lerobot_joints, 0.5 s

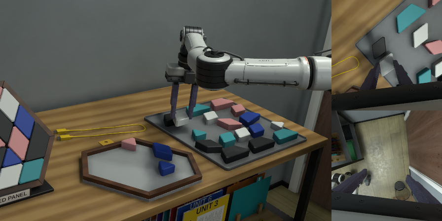R joints -40 125 36 75 118 -88 6, 483 -473 226, 0 0 -100, 0 -100 0, 128. L joints 73 67 -73 86 -97 91 6, 477 442 60, 0 0 -100, -21 -98 0, 46. Torso joints 328. Base. Camera -821 1101 692, 83 -39 -39, -37 -92 11
{"right_j1.pos": -40.1, "right_j2.pos": 125.0, "right_j3.pos": 36.0, "right_j4.pos": 74.8, "right_j5.pos": 117.6, "right_j6.pos": -88.1, "right_j7.pos": 6.3, "right_grip.pos": 100, "left_j1.pos": 73.0, "left_j2.pos": 66.6, "left_j3.pos": -73.0, "left_j4.pos": 86.1, "left_j5.pos": -96.6, "left_j6.pos": 90.8, "left_j7.pos": 6.5, "left_grip.pos": 36, "t1.pos": 327.8, "forward.pos": 0.0, "left.pos": 0.0, "turn_left.pos": 0.0}

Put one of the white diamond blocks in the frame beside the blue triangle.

{"right_j1.pos": -40.1, "right_j2.pos": 125.0, "right_j3.pos": 36.0, "right_j4.pos": 74.8, "right_j5.pos": 117.6, "right_j6.pos": -88.1, "right_j7.pos": 6.3, "right_grip.pos": 100, "left_j1.pos": 71.0, "left_j2.pos": 82.4, "left_j3.pos": -71.0, "left_j4.pos": 98.9, "left_j5.pos": -92.2, "left_j6.pos": 90.6, "left_j7.pos": 4.2, "left_grip.pos": 28, "t1.pos": 327.8, "forward.pos": -0.2, "left.pos": 0.0, "turn_left.pos": 0.0}
